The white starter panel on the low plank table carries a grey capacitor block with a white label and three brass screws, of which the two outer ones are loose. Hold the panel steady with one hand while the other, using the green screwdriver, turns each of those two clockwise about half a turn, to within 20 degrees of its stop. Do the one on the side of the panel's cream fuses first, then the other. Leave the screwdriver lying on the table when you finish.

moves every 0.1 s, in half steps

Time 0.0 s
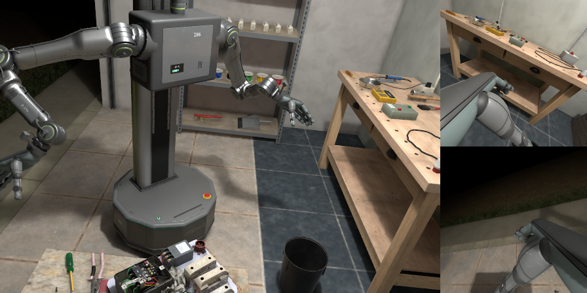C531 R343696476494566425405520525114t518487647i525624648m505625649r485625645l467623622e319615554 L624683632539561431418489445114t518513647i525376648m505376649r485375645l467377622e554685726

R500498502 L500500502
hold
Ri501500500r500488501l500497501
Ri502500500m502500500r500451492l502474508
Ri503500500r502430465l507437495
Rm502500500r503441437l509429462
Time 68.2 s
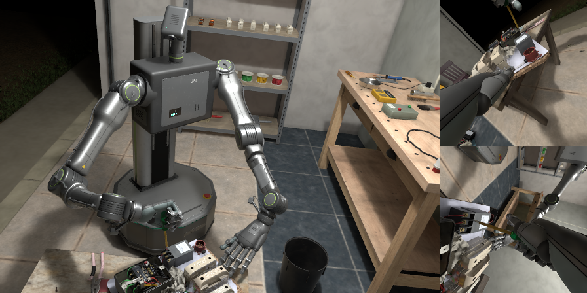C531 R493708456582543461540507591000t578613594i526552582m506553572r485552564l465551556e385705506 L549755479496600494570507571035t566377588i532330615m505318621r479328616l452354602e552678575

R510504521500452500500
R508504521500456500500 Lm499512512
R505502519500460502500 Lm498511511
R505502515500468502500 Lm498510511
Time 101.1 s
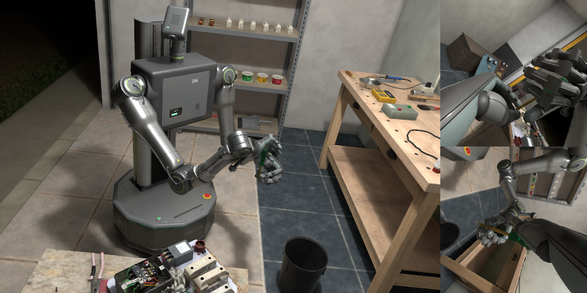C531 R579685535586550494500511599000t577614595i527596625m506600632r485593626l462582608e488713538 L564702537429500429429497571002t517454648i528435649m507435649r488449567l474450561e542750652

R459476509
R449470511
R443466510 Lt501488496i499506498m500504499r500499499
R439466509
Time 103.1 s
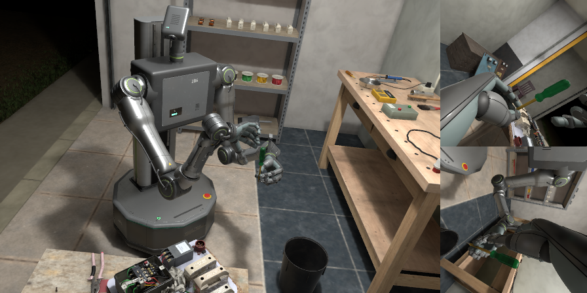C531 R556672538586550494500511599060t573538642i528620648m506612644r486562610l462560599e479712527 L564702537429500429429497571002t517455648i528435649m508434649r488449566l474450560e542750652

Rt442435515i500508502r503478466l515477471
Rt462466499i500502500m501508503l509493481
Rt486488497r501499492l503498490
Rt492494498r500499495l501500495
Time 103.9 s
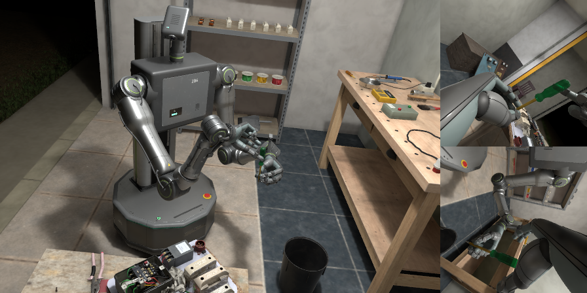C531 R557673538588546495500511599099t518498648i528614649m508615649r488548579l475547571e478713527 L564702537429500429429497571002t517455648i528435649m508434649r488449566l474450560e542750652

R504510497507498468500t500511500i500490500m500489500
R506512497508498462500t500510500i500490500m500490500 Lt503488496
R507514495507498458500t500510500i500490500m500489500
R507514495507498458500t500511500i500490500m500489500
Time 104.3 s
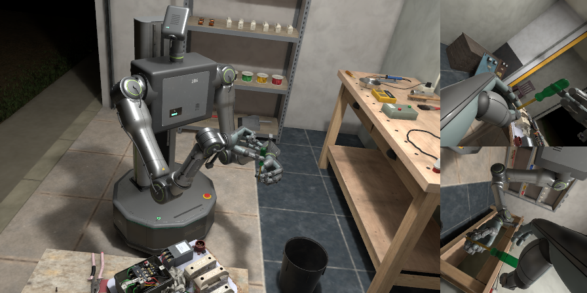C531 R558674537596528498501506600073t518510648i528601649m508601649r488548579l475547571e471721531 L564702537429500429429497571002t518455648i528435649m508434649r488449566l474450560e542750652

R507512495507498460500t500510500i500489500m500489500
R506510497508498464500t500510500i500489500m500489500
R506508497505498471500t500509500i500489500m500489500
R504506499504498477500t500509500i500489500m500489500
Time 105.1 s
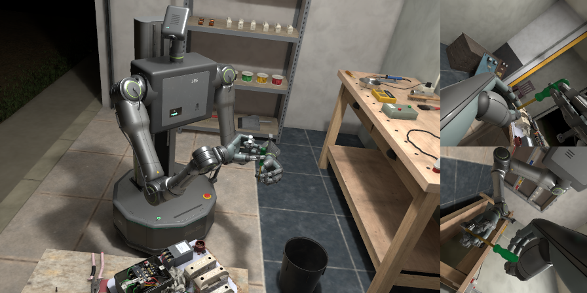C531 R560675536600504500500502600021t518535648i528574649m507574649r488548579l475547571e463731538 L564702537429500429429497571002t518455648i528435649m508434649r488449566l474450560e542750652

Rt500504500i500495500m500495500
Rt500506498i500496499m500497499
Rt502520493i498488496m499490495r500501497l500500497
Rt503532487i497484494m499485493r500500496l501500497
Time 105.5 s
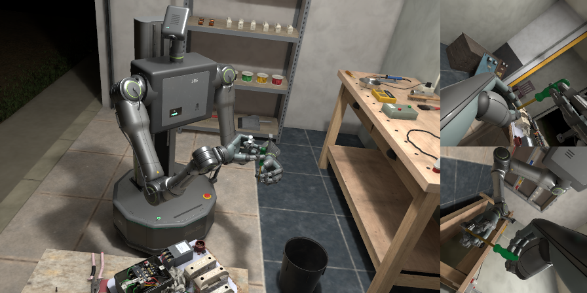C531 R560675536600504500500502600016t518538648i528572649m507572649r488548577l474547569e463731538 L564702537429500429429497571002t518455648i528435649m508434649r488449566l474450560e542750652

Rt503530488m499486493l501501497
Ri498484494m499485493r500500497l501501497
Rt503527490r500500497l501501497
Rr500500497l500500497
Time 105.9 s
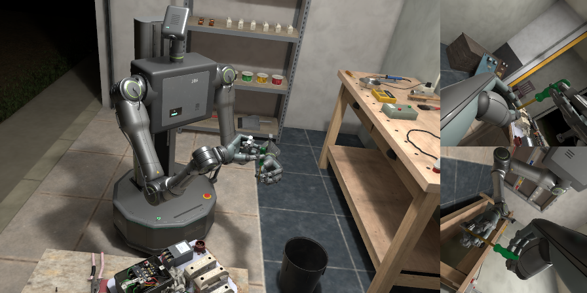C531 R560675536600504500500502600014t518540647i529572649m507572649r488548573l475548566e463731538 L564702537429500429429497571002t518455648i528435649m508434649r488449566l474450560e542750652

Rt503526490r500501497l500500497
Rt503524491i497485494m500486494r500501497
Rt503523492i497486495m500487494r500501497l500501497
Rt502522492r500501497
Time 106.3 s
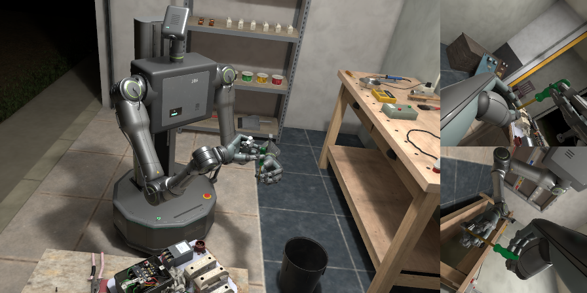C531 R560675536600504500500502600014t518540647i528572649m508572649r488549569l474548562e463731538 L564702537429500429429497571002t518455648i528435649m508434649r488449566l474450560e542750652

Rl500501498
Rt502521493m499488495r499501498l500501499
Rr499502499
hold
Rr500501499
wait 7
R501498504
hold
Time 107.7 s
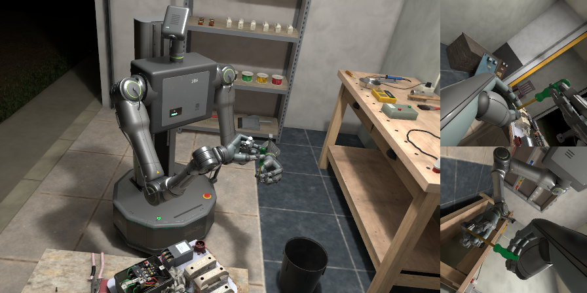C531 R560675536600504500500502600015t518539647i528572649m507572649r488551567l474550561e463731538 L564702537429500429429497571002t518455648i528435649m508434649r488449566l474450560e542750652

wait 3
Lt501494499i499503499m499503499
Lt499500500i500501500m500501500
Lt500501500i500499500m500499500
hold
Lt501500500i500499500m500499500
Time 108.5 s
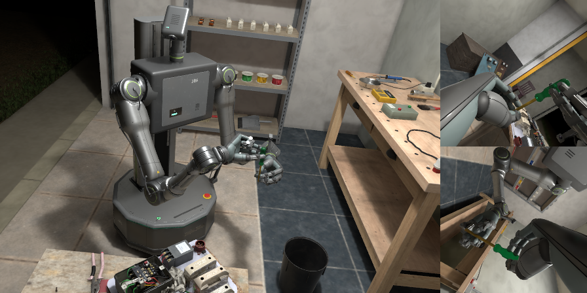C531 R560675537600504500500502600015t518539647i528571649m507572649r488551567l474550561e463731539 L564702537429500429429497571005t517457649i528434649m508433650r488449566l474450560e542750652

Lt500501500i500498500m500498500
Lt500505500i500495500m500495500r500500501
Lt500507500i500492500m500492500r500501502l500501502
Lt501509500i500490500m500490500r500503507l501503506
Rt503521493m499487494 Lt501508500i500491500m500492500r500502505l500502504
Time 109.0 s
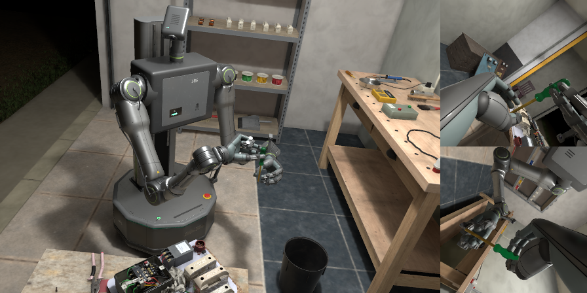C531 R560675537600504500500502600015t518539647i528571649m507572649r488551567l474550561e463731539 L564702537429500429429497571021t517463649i528426649m508425649r488450569l474452563e542750652

Lr500502508l501502506
Ll501501505
Lr500501505l501501505
Lr500500502
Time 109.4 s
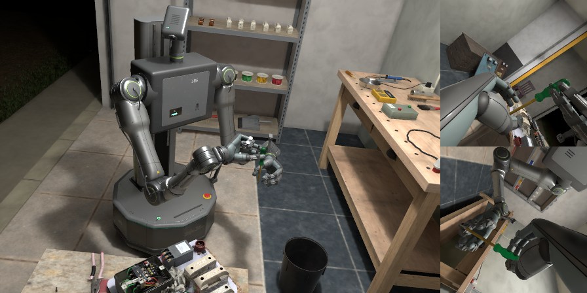C531 R560675537600504500500502600014t518539647i528571649m507571649r488551567l474550561e463731539 L564702537429500429429497571031t518468649i528420649m508420649r488452577l475454570e542750652

hold
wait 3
L503498506
L510500512
L525504526
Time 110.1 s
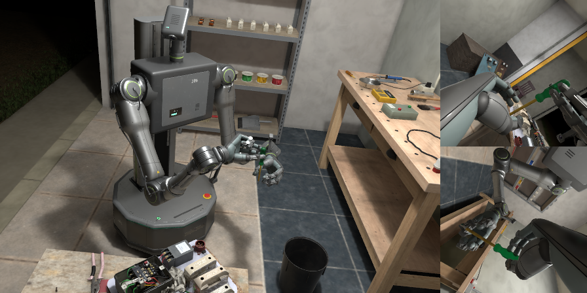C531 R560675537600504500500502600014t518539647i528571649m507571649r488551567l474550561e463731539 L565702538429500429429497571031t518469649i528420649m508420649r488452578l475454571e543750653

L540510542
L552514554
L557514561
L554512556
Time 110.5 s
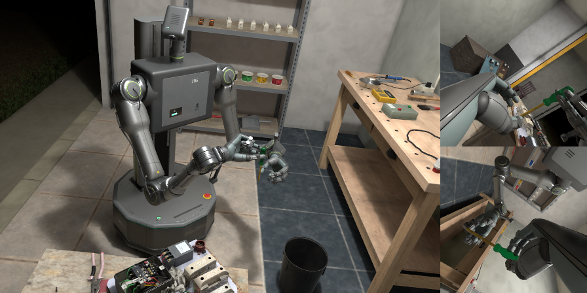C531 R560675537600504500500502600014t518539647i528571649m507571649r488551567l474550561e463731539 L573705546429500429429497571031t518469649i528420649m508420649r488452578l475454571e552749663

L544510545
L530506531
hold
hold
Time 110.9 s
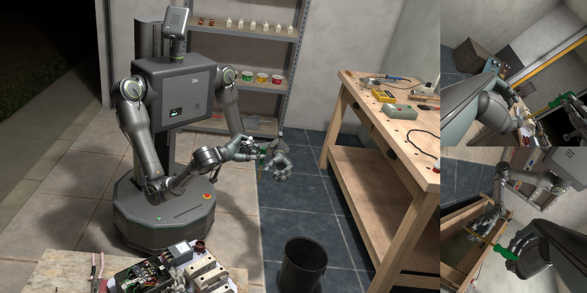C531 R560675537600504500500502600014t518539647i528571649m507571649r488551567l474550561e463731539 L578706551429500429429497571031t518469649i528420649m508420649r488452578l475454571e558747672

hold
hold
R498494500t502520494 L498494500
R498482500e500486500 L498484500e500486498
R498466500e498468500 L498466500e500468498
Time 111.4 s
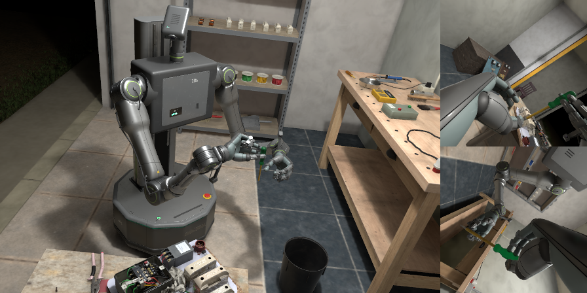C531 R560674537600504500500502600015t518538648i528571649m507571649r488551567l474550561e463731539 L578705551429500429429497571031t518469649i528420649m508420649r488452578l475454571e559747672

R498446500e500450498 L498446500e502450498
R498432502e503440493 L498432500e506442497
R498430500e503438493 L498430500e506442497
R498436500e501442496 L498436500e504442497
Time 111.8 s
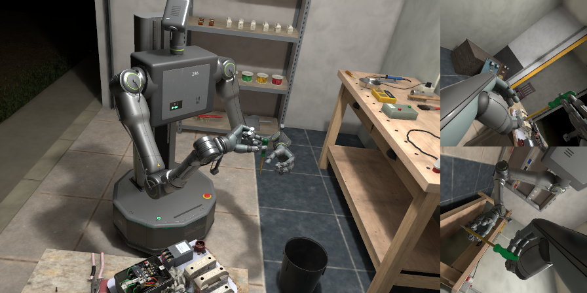C531 R560664537600504500500502600015t518538648i528571649m507571649r488551567l474550561e464722538 L578695551429500429429497571031t518469649i528420649m508420649r488452578l475454571e559739672

R498442500e500444498 L498440500e502444498
R498444502t501520493i498487495m500489494e500446500 L498444500e500444498
R498444502e498446500 L498444500e500446498
R498444500e498446502 L498446502e498446498
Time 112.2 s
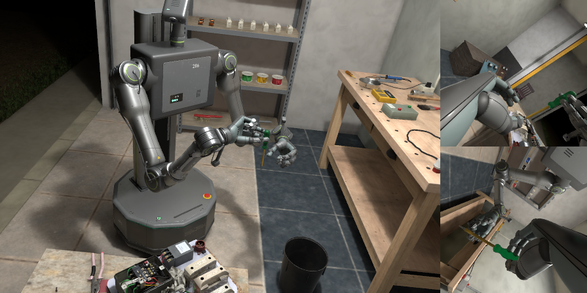C531 R560655537600504500500502600015t518538647i528571649m508571649r488551567l474550561e464713538 L578686551429500429429497571031t518469649i528420649m508420649r488452578l475454571e559730672

R498452500e495450507 L498454502e494446501
R498468500t502524492i497486495m499487494e495464507 L498468500e492460501
L498484500
hold
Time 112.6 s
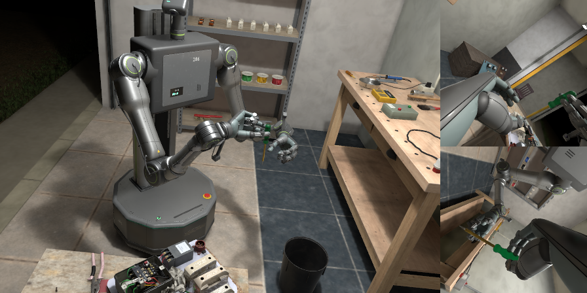C531 R560650537600504500500502600015t518538647i528571649m507571649r488551567l474550561e463706539 L578681551429500429429497571031t518469649i528420649m508420649r488452578l475454571e558723672

hold
hold
R489494486504506499500
R480492465508514501500
R463490437512524500500
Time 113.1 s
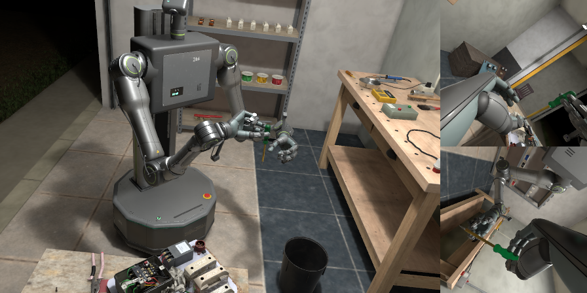C531 R560650536600504498502501600015t518538647i528571649m507571649r488551567l474550561e461706538 L578681551429500429429497571031t518469649i528420649m508420649r488452578l475454571e558723672

R449488417514532502500
R436488401518538501500
R427486395518544499500t503523493
R419486394520546497500
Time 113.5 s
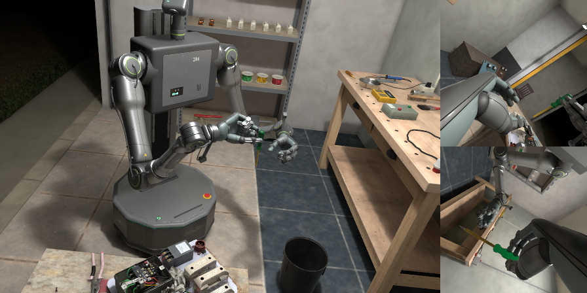C531 R552649521598507482519492598015t518538647i528571649m507571649r488551567l474550561e447706529 L578681551429500429429497571031t518469649i528420649m508420649r488452578l475454571e558723672

R413486395517548495500
R406488401517548493500
R402490403515548493500t502521493m499488494
R397490408515548491500t502520493i498486495
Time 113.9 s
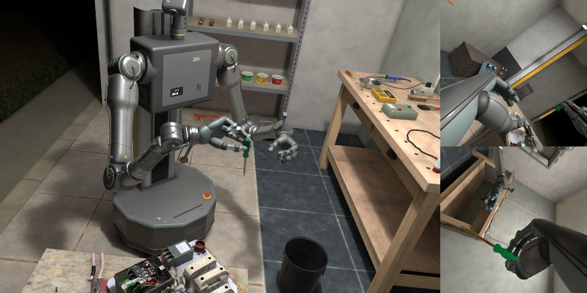C531 R536647501589508455546481587015t518538648i528571649m507571649r488551567l474550561e425705522 L578681551429500429429497571031t518469649i528420649m508420649r488452578l475454571e558723672

R393492411512550490500t502520494i498487495
R388494416512550490500m500489495
R387496420510550488500
R384496425510550486500
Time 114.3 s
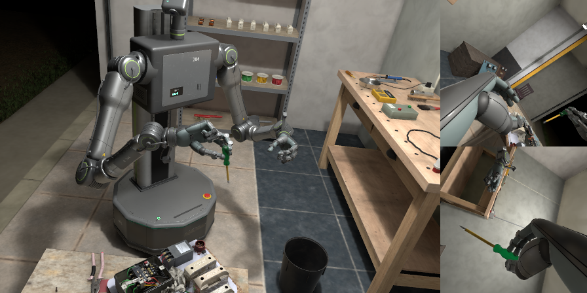C531 R518646486574509433566472570015t518538648i528571649m508571649r488551567l474550561e401701519 L578681551429500429429497571031t518469649i528420649m508420649r488452578l475454571e558723672

R383498431508550486500
R384500439507548485500
R387500444506546485500
R390502452505544483500
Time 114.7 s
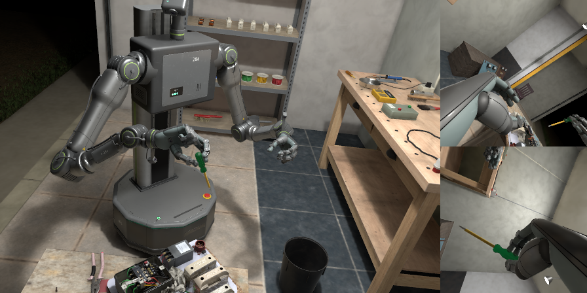C531 R498646474555508417579463549015t518538648i528571649m508571649r488551566l474550561e380695522 L578681551429500429429497571031t518469649i528420649m508420649r488452578l475454571e558723672

R395504455503542483500
R396506459503542483500
R394508461503542483500
R392510464503542481500
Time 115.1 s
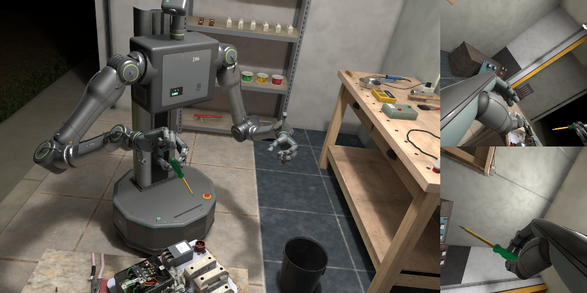C531 R481648466537507407584455530015t518538648i528571649m508571649r488551566l474550561e364689527 L578681551429500429429497571031t518469649i528420649m508420649r488452578l475454571e558723672

R389512468501544480500
R385516469500546478500
R381520472500548476500
R382522474500548474500
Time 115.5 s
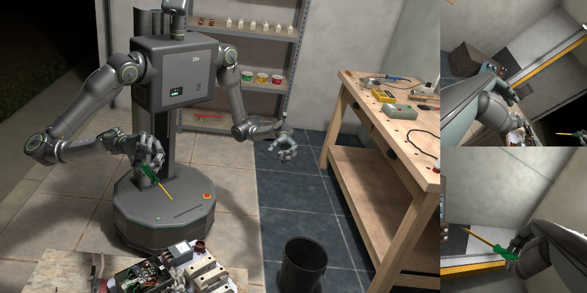C531 R462650460515506401583445510015t518538648i528570649m508571648r488551566l474550561e354687534 L578681551429500429429497571031t518469649i528420649m508420649r488452578l475454571e558722672

R383526478501548471500
R385530479501546471500
R389534482501546471500
R392538486499546470500
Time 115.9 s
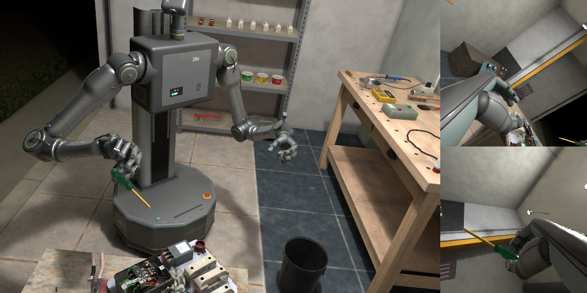C531 R445654457495506400575434492015t518538648i528570649m508571648r488551566l474550561e350689543 L578681551429500429429497571031t518469649i528420649m508420649r488452578l475454571e558722672

R397542489499546470500
R401546493500544467500
R408550494500542467500
R412552497502542465500
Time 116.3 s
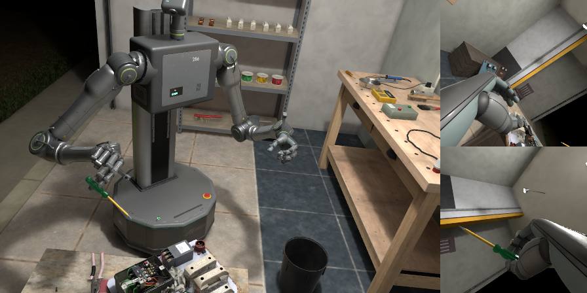C531 R428661455474510404559423476015t518538648i528570649m508571648r488551566l474550561e351696551 L578681551429500429429497571031t518469649i528420649m508420649r488452578l475454571e558722672

R416556498502542465500
R421558499502540465500
R427560500502540465500
R434562503504538463500
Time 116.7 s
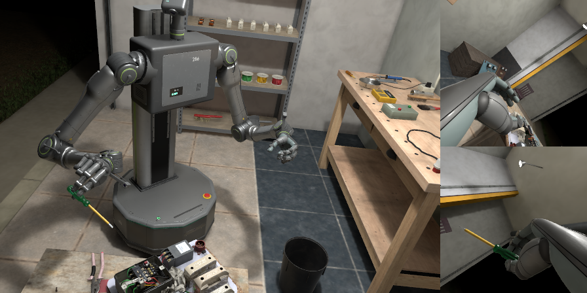C531 R413671454455518412534413464015t518538648i528570649m508571648r488551566l474550561e356702556 L578681551429500429429497571031t518469649i528420649m508420649r488452578l475454571e558722672

R438564505503538461500
R444566506505536461500
R450568505505536461500
R454570506507534460500
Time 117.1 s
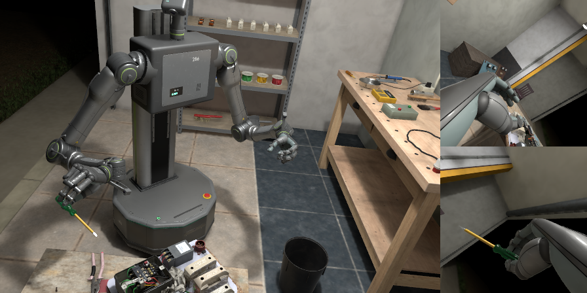C531 R403682455445531423508410458015t518538648i528570649m508571648r488551566l474550561e362708558 L578681551429500429429497571031t518469649i528420649m508420649r488452578l475454571e558722672

R461570507509532460500
R465570508509532460500
R471570507511530458500
R475570506511530458500
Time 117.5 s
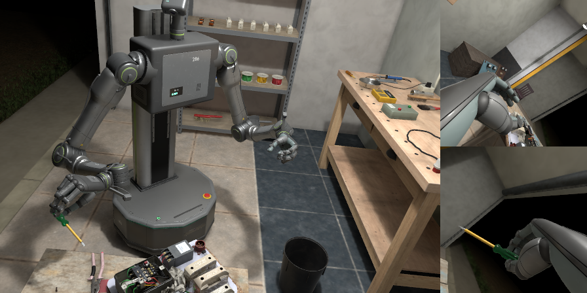C531 R397695456442548434480413455015t518538648i528570649m508571648r488551566l474550561e368711557 L578681551429500429429497571031t518469649i528420649m508420649r488452578l475454571e558723672

R479570508511528458500
R483570507513526459500
R487568508515526459500
R491566508515524459500
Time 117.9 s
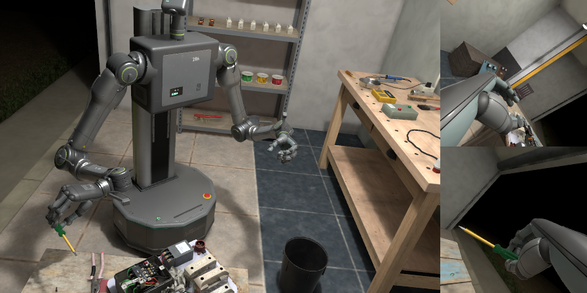C531 R394707457446565446454424454015t518538648i528570649m508571648r488551566l474550561e371711554 L578681551429500429429497571031t518469649i528420649m508420649r488452578l475454571e558723672

R493564507517522457500
R495564507517522457500
R497560507519520456500
R499560506521520458500
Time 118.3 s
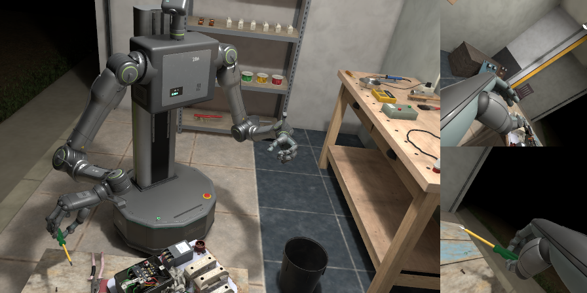C531 R393719459458581459432442455015t518538648i528570649m508571648r488551566l474550561e371709549 L578681551429500429429497571031t518469649i528420649m508420649r488452578l475454571e558723672

R501558506523518457500
R501558504523516457500
R503556504525514457500
R501554504525514459500
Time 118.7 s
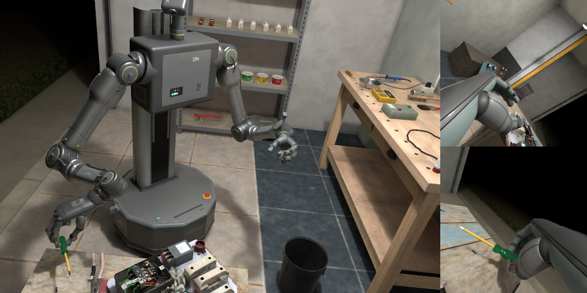C531 R394729460473592471418462456015t518538648i528570649m508571648r488551566l474550561e367703543 L578681551429500429429497571031t518469649i528420649m508420649r488452578l475454571e558723672

R503550504526512461500
R503546504524510463500
R502540502523508468500
R500534502519508470500
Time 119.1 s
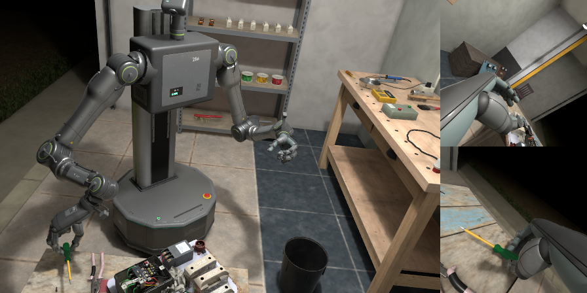C531 R395739461494599487409489459015t518538648i528570649m508571648r488551566l474550561e362697538 L578681551429500429429497571031t518469649i528420649m508420649r488452578l475454571e558723672

R500526500516506477500
R500520502513504482500
R500510502508502488500
R500504502t503519494i498488496
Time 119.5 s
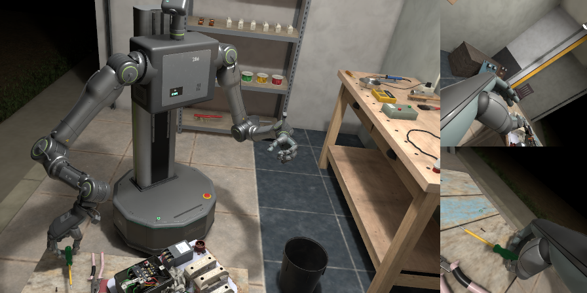C531 R396743461505600495408503461015t518538648i528570649m508571648r488551566l474550561e359693536 L578681551429500429429497571031t518469649i528420649m508420649r488452578l475454571e558722672

hold
hold
hold
R500500502m499490495
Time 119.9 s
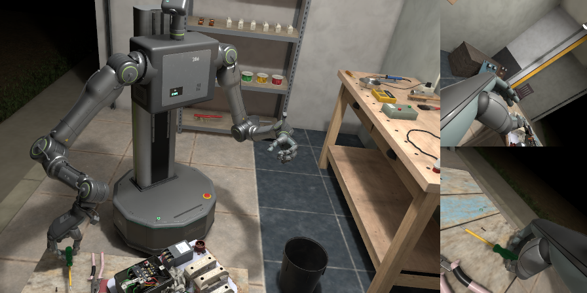C531 R396744461507600496408504461015t519538648i528571649m508571648r488551566l474550561e358692536 L578681551429500429429497571031t518469649i528420649m508420649r488452578l475454571e558722672

R500504502
R500510502t502519494
R498516502
R498518502498500500500
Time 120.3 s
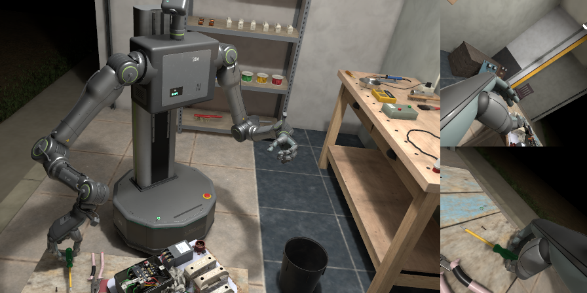C531 R396745461507600496408504461015t519538648i528571649m508571648r488551566l474550561e359693537 L578681551429500429429497571031t518469649i528420649m508420649r488452578l475454571e558722672

R500518502
R500516502
R500514502498500498500
R498512502
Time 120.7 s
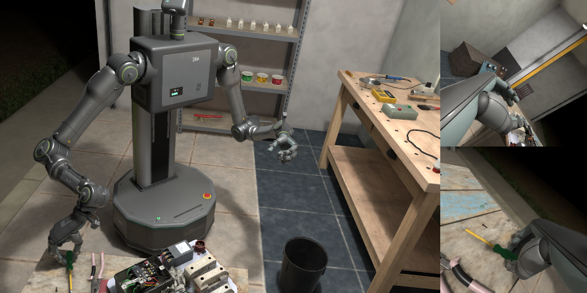C531 R396749461507600495408504461015t519538648i528571649m508571648r488551566l474550561e360695538 L578681551429500429429497571031t518469649i528420649m508420649r488452578l475454571e558722672

R500510502
R500508502
hold
R500502502
hold
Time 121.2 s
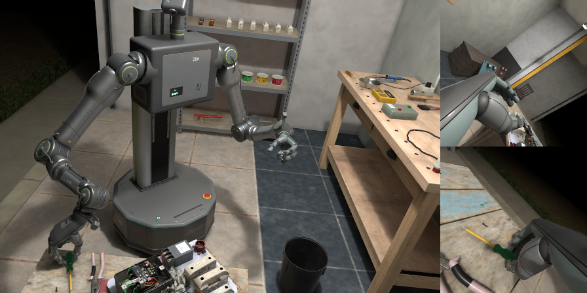C531 R396750461507600494408504461015t519538648i528571649m508570648r488551566l474550561e360696539 L578681551429500429429497571031t518469649i528420649m508420649r488452578l475454571e558722672

hold
Rt501510497i499494498m500495498
Rt500501500i500501500m500500501
Rt500499500m500501500
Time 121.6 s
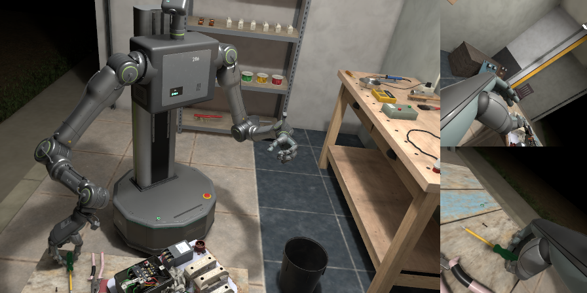C531 R396750461507600494408504461017t518535648i528571649m508570648r488551566l474550561e360696539 L578681551429500429429497571031t518469649i528420649m508420649r488452578l475454571e558722672

Ri500501500
Ri500501500m500502500
Rt500500499i500502500m500502500
Rt500497499i500507500m500507500r500500501
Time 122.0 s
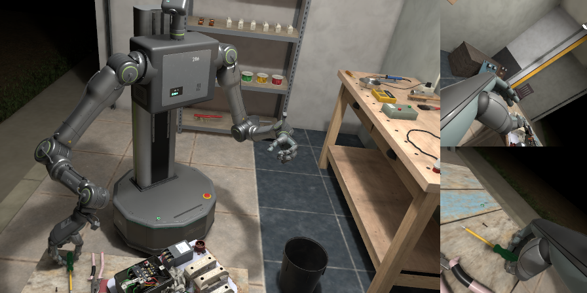C531 R396750461507600494408504461020t518534648i528572649m507572648r488551567l474550561e360696539 L578681551429500429429497571031t518469649i528420649m508420649r488452578l475454571e558723672

Rt500492499i500513500m500512501r500497503l500499502
Rt500493500i500515500m500514501r500498507l501498506
Rt500496500i500513500m500513502r500499505l501498504
Rt500500501i500508500m500510502r500500503l501498506
